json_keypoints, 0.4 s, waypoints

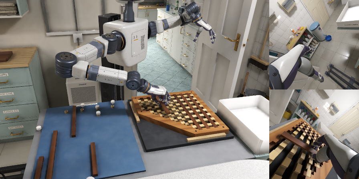R 467 -268 76, 24 18 -95, 63 72 30, 13, tips 15 33 124, 23 61 125, 6 61 124, -10 42 56, -22 42 51. L 450 300 279, 1 0 -100, -96 -30 0, 96, tips 15 12 123, 21 -106 124, 4 -106 125, -13 -107 122, -28 -104 102. Base. Camera 921 -1163 700, -51 72 -48, 81 58 1
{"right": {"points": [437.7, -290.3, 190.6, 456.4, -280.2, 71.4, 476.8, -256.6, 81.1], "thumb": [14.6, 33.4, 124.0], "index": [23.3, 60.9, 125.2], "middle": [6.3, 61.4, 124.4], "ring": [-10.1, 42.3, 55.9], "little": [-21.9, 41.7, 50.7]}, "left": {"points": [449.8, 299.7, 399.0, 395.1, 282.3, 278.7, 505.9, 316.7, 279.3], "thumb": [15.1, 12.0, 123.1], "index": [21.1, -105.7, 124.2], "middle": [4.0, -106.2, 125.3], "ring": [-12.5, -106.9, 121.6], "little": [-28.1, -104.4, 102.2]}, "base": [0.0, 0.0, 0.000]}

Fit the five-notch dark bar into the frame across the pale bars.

{"right": {"points": [438.4, -291.8, 179.5, 460.7, -276.2, 62.2, 473.4, -262.0, 68.2], "thumb": [16.7, 51.4, 117.7], "index": [21.7, 50.4, 121.5], "middle": [5.8, 52.8, 120.7], "ring": [-9.7, 41.2, 56.8], "little": [-21.1, 40.9, 51.3]}, "left": {"points": [450.4, 299.6, 398.7, 395.6, 282.3, 278.5, 506.4, 316.6, 279.0]}, "base": [0.1, 0.0, 0.000]}
